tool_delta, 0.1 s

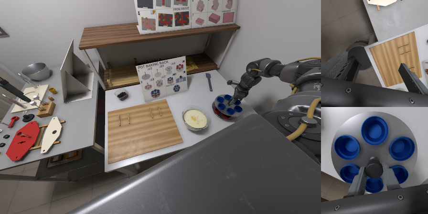R 524 628 503, 1 100 0, 45 0 89, 34. L -449 265 166, 0 100 0, 31 0 95, 110. Base. Head -26 54. Camera 1508, 0 81 58, 100 0 0

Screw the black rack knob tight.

R504499500501500560491 L501500501 B500500500
